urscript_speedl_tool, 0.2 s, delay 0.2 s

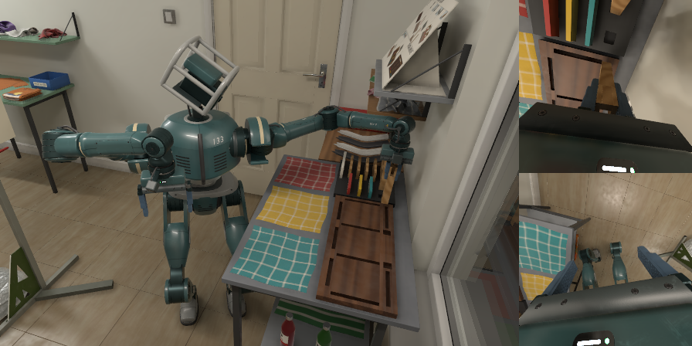R -246 606 785, 0 100 0, -98 0 -18, 110. L 518 706 1140, -1 100 -2, 96 1 -28, 26. Base. Camera 1629, 1 52 85, 100 -2 0

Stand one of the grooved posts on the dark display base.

speedl(in_tool([0.000, 0.000, 0.000, 0.00, 0.00, 0.00]), a=5) # right
rq_move(0) # right
speedl(in_tool([-0.159, 0.013, 0.006, 0.00, 0.00, 0.00]), a=5) # left
rq_move(254) # left
set_base([0.000, 0.000, 0.00])
